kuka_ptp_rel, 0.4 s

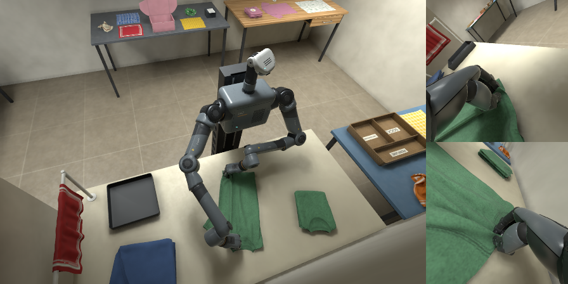R joints 47 51 -51 62 105 -59 -67, 635 -288 16, 0 0 -100, 36 93 0, 0, tips 18 46 119, 25 58 123, 6 58 123, -13 56 121. L joints 32 25 -77 119 50 -61 -23, 252 -133 17, 0 -2 -100, 37 93 -2, 0, tips 18 -49 118, 25 -62 124, 6 -62 124, -14 -58 121. Torso joints 688. Base. Camera 804 -507 1252, -54 23 -81, 34 94 4

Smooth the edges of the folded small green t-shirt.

R: PTP_REL {A1 0.06, A2 0.10, A3 0.01, A4 0.21, A5 -0.05, A6 -0.03, A7 0.21}
R: SET_thumb({thumb_x 0.6, thumb_y 3.3, thumb_z -1.1})
R: SET_index({index_x -0.1, index_y -2.5, index_z -1.1})
R: SET_middle({middle_x 0.0, middle_y -1.7, middle_z -0.4})
R: SET_ring({ring_x 0.2, ring_y -1.8, ring_z 0.1})
L: PTP_REL {A1 0.01, A2 0.11, A3 0.05, A4 0.12, A5 0.05, A6 -0.04, A7 -0.01}
L: SET_thumb({thumb_x 0.1, thumb_y -2.1, thumb_z -1.5})
L: SET_index({index_x 0.0, index_y 2.1, index_z -0.5})
L: SET_middle({middle_x 0.0, middle_y 1.7, middle_z -0.6})
L: SET_ring({ring_x 0.2, ring_y 1.2, ring_z 0.1})
